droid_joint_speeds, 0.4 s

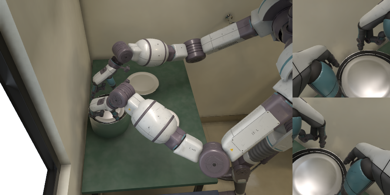R joints 64 11 -36 76 33 -72 15, 866 25 149, -4 13 -99, 93 36 1, 79, tips 20 -9 153, 20 125 154, 9 55 87. L joints 57 25 -30 88 31 -75 29, 845 162 147, 0 -15 -99, -100 3 -1, 77, tips 20 9 153, 21 -123 154, 9 -54 88. Torso joints 526. Base. Camera 566 960 1141, 6 -69 -72, -100 -9 0

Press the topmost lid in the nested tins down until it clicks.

[-0.02, -0.03, 0.03, 0.01, 0.05, 0.01, 0.01, 0.41, 0.002, 0.013, 0.003, 0.002, -0.013, 0.003, 0.000, 0.000, 0.008, -0.02, -0.04, 0.02, 0.01, 0.04, 0.03, 0.02, 0.38, -0.001, -0.003, 0.000, 0.000, 0.010, 0.001, 0.000, -0.001, 0.007, 0.000, 0.000, 0.000, 0.000]
